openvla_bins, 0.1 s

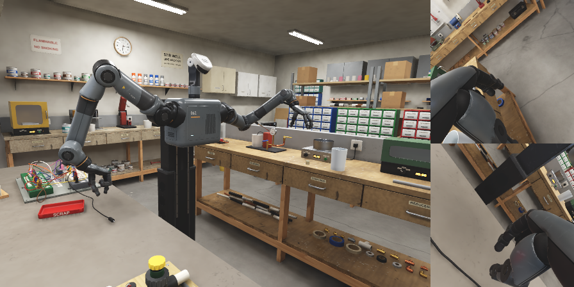R -502 213 1095, 17 99 3, 63 -13 77, 10, tips 17 28 123, 25 65 125, 6 44 75, -13 41 67. L 540 -111 1575, -2 99 17, -69 -14 72, 96, tips 17 13 122, 29 -106 123, 6 -107 125, -18 -107 121. Base. Camera 503, 2 -99 -17

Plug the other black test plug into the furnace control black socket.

139 133 115 120 139 108 25 128 128 128 128 128 128 128 128 128 128 128 128 128 128 128 128 128 128 255 128 128 128 128 128 128 128 128 128 128 128 128 128 128 128
